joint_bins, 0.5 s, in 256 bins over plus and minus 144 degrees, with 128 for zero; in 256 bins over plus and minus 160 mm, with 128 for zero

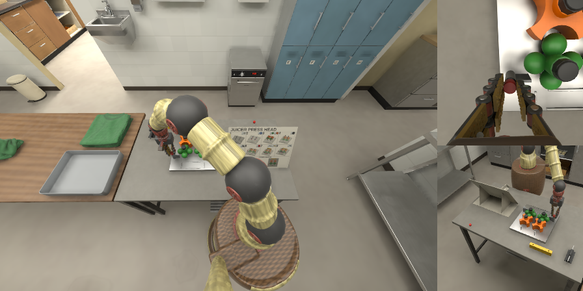R joints -25 30 31 75 0 43 43, 619 273 903, 0 0 -100, -33 -94 0, 20. Torso joints 260. Base. Camera 45 169 1738, 51 -21 -84, -37 -93 0

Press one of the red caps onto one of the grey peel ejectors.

128 129 128 128 128 127 128 22 128 128 128 128
